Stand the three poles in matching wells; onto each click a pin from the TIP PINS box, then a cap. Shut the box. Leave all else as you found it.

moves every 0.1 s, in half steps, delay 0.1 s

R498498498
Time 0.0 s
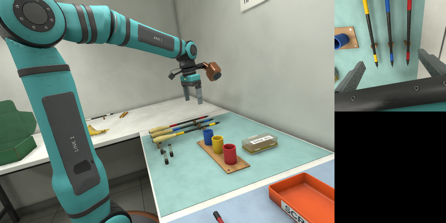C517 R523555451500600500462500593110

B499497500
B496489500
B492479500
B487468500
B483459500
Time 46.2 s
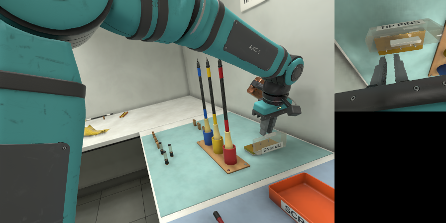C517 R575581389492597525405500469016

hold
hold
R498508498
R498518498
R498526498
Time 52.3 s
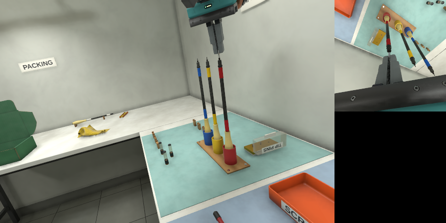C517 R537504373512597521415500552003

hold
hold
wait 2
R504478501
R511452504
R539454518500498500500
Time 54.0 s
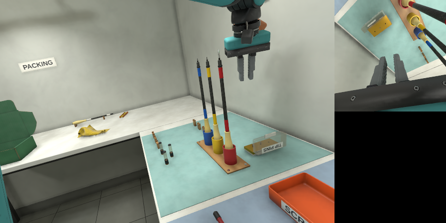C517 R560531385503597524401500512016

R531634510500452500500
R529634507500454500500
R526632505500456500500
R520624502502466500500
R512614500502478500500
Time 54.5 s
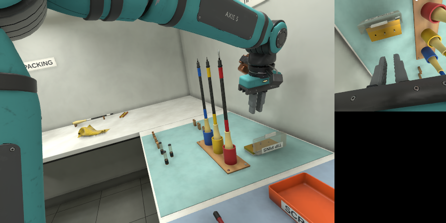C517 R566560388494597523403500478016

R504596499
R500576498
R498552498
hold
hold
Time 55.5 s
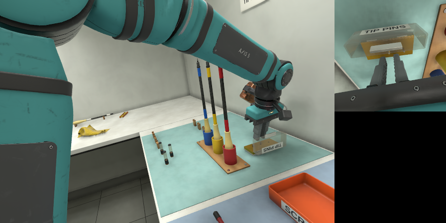C517 R568584388492597523405500468016

R500518498
hold
hold
R498498498500500500484
hold
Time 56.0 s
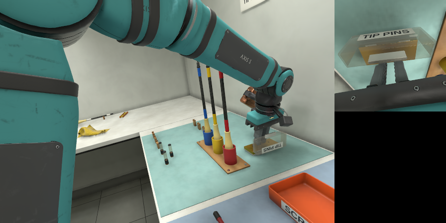C517 R568587388492597523405500467016

hold
hold
R498494500
R498478500
R498454498500502498500
R495424495500508498500
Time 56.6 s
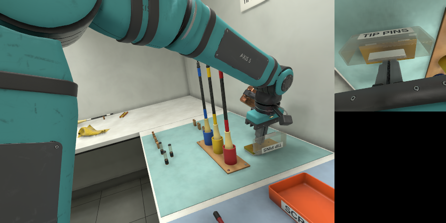C517 R568586388492597523405499467003

R489400494500516500500
R483380493500526500500
R479372492500532500500
R477366494500536500500
R475366493500538500500
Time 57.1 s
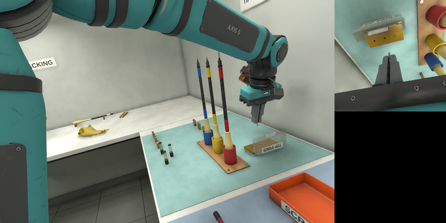C517 R565561387496597524401500486003

R472364495500538500500
R470366496500538500500
R467366500500538500500
R467368502500538500500
R465368504500538500500
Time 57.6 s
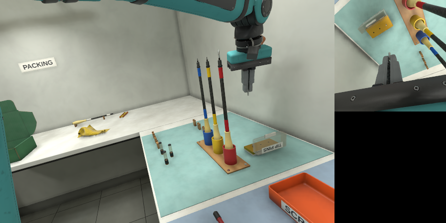C517 R559532387503597524401500514003

R462370507500538500500
R458370508500538500500
R455374512500538500500
R446382514500536500500
R434398514500532498500
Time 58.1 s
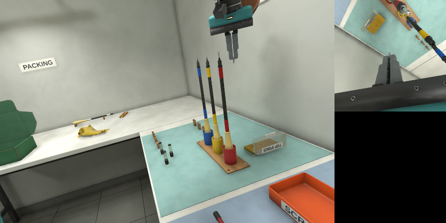C517 R551508389509597522408500539003

R420432514500524500500
R412466512500514500500
R425500508
R448518505
R473520501
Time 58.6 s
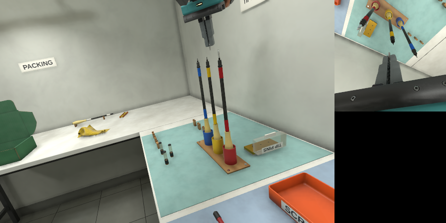C517 R535498392513597520414500551003

hold
R494502497
hold
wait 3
R499500496
R499502496
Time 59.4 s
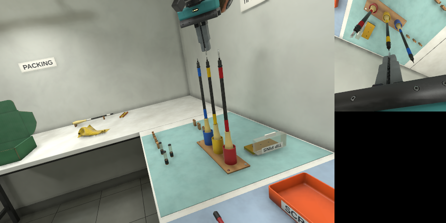C517 R533500392512597520414500551003

R499504496
R498506498
R498506498
R498508498
R498508498
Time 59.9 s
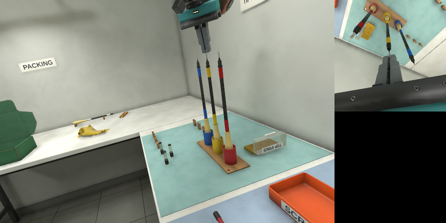C517 R533502392512597520414500551003

R498510498
R498510498
R499510496
R498510498
R498498498
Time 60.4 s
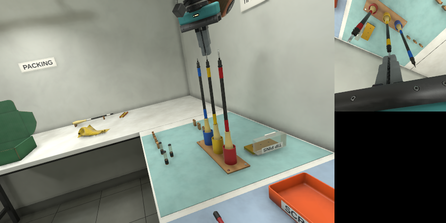C517 R533504391512597521414500551003

hold
hold
hold
hold
hold
R500498498500500500513
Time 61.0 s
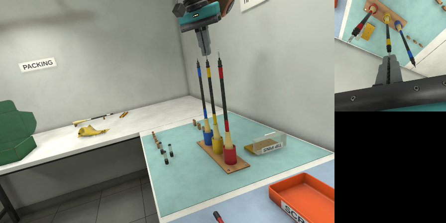C517 R533504391512597520414500551003

hold
hold
hold
hold
R503480496
R509454496
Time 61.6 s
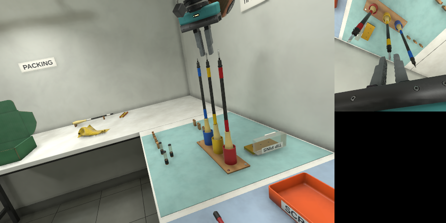C517 R533504392512597520414500551016

R539452489502498500500
R577472482502496498500
R597520482502488498500
R590568488504478499500
R568604494504468499500
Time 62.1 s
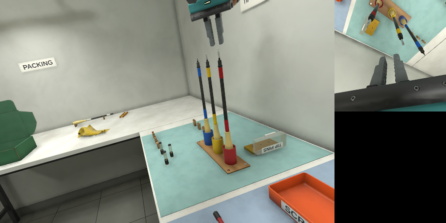C517 R543499390512597522413500549016

R551620497504464499500
R541628498506460499500
R537632497506460499500
R529632495506460499500
R526634493506458499500
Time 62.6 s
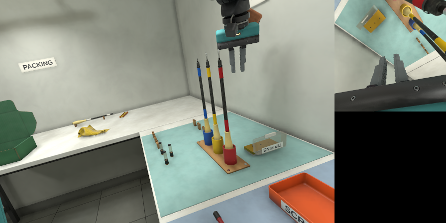C517 R556524389506596527403499524016

R520634492506458499500
R514634488507458497500
R509634485507458497500
R505634485506460499500
R501626486504468499500
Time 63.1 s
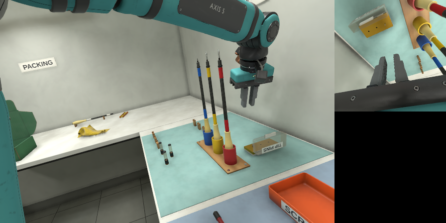C517 R560554388497595532400500493016

R500616488502480500500
R499596494502490500500
R499578496
R498554498
R498528498
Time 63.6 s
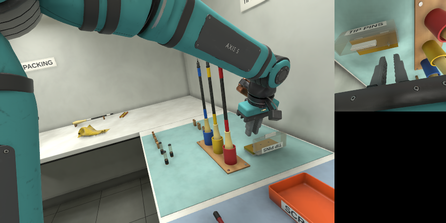C517 R561578386492594534402500478016

hold
hold
hold
R498508500
R498518500
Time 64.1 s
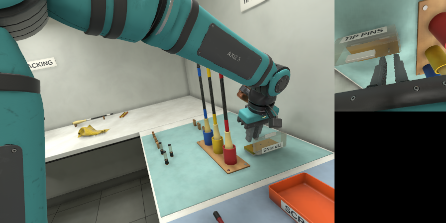C517 R561582386492594534402500478016

R498526500
R498526500
R498518500
hold
hold
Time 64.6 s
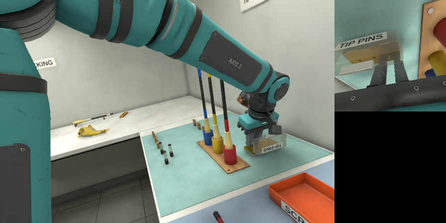C517 R560587386492594534402500478016

R498498498500500500484
hold
hold
hold
R500494500
R500476500
